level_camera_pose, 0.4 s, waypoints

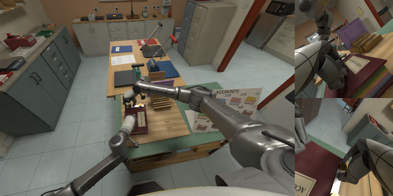R -129 661 519, 0 100 0, -100 0 -2, 19, tips 15 26 134, 16 76 135, 7 47 80, -11 43 71. L -78 672 396, 15 82 56, -20 58 -79, 0, tips 22 -48 87, 20 -46 132, 7 -47 80, -11 -43 71. Base. Head -10 48. Camera 1603, 0 74 67, 100 0 0
R468665380500600500400500498019t500500500i500500500m500500500r500500500 L481668349515582556480558421000t500500500i500500500m500500500r500500500 B500500500 E500500

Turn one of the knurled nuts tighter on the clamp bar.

R470660380500600500400500498019i500499500m500500499r500500499 L480670350514582555480557420000i500503498 E499500
